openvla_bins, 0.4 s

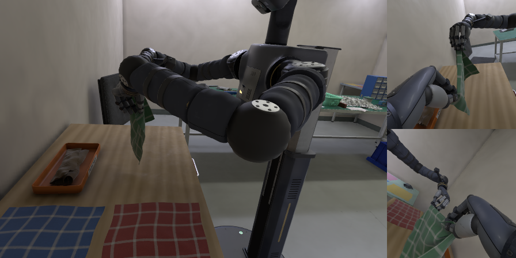R -199 -182 875, -8 93 -36, 5 -36 -93, 0, tips 15 38 125, 21 50 126, 5 49 126, -12 47 122, -28 49 110. L -172 -67 729, 4 66 75, 61 58 -55, 0, tips 14 -38 125, 21 -48 125, 4 -46 125, -13 -47 121, -28 -49 109. Base. Camera 1279, 9 -93 -36

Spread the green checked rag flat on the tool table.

127 140 135 135 115 122 1 128 128 128 128 128 128 128 128 128 128 128 128 128 128 128 131 124 109 124 84 143 0 128 128 128 128 128 128 128 128 128 128 128 128 128 128 128 128 128 128
